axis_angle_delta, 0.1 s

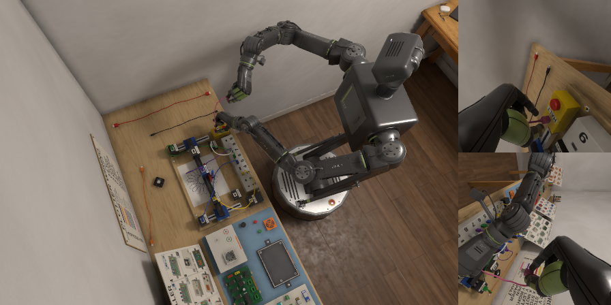R 577 -134 319, 74 19 -64, -25 97 0, 1, tips 16 34 124, 16 57 126, 7 44 65, -10 42 58, -22 41 52. L 629 -129 78, 61 10 -79, -17 99 -1, 7, tips 15 -31 124, 15 -62 125, 6 -44 71, -10 -41 63, -21 -39 59. Base. Camera 734 544 1424, -9 -37 -92, -98 17 3

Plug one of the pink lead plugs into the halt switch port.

right position: 0.2 0.9 -1.0; rotation: -0.14 0.66 -0.73 3.8; gripper: 0.0; thumb: 0.0 0.7 -0.2; index: 0.1 -0.9 -0.3; middle: 0.0 0.0 0.0; ring: 0.0 0.0 0.0; little: 0.0 0.0 0.0
left position: -1.4 -0.2 1.9; rotation: 0.69 -0.72 0.06 0.2; gripper: 0.7; thumb: 0.0 0.1 0.0; index: 0.0 0.0 0.0; middle: 0.0 0.0 0.2; ring: 0.0 0.0 0.2; little: 0.0 0.0 0.1
base: 0.0 0.0 0.0
